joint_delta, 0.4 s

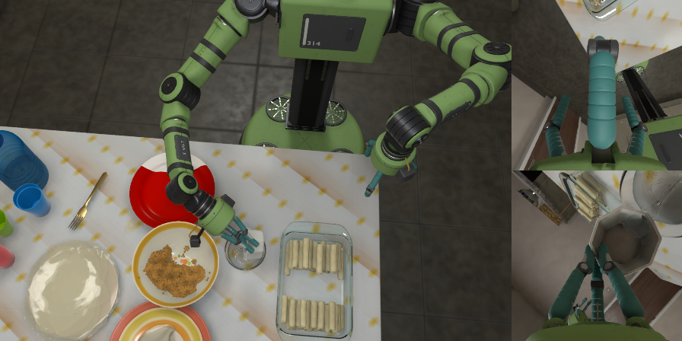R joints 56 39 -48 65 -71 56 38, 658 -162 145, 42 77 -48, -35 -35 -87, 9. L joints 118 27 -100 79 114 -98 52, 512 124 314, 0 0 -100, 0 -100 0, 102. Torso joints 658. Camera 983 -120 1346, -41 -4 -91, -9 100 0

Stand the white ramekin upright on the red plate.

R423486599435636507411492 L500501500501500500500500
